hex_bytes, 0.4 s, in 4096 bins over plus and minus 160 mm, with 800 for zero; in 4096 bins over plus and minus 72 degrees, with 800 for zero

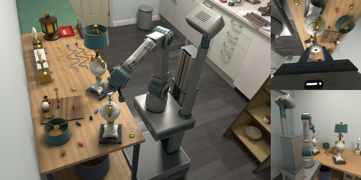R -88 829 900, -25 85 46, -88 0 -48, 44. Base. Camera 1204, 4 67 74, 100 -5 0

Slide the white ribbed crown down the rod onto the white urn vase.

86E8078748008008009DC800800800
